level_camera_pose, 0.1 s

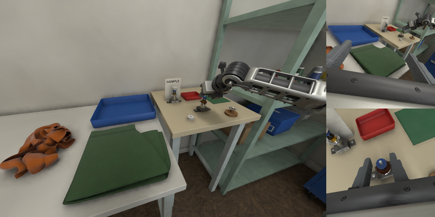R 213 209 512, -7 64 76, 100 0 9, 36. L -330 116 50, 48 7 88, 88 -2 -48, 110. Base. Camera 299, 0 49 87, 100 0 0
R553552378493564576600500509036 L417529262548507588588498452110 B500500500

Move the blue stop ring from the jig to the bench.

R553552378493564576600500509000
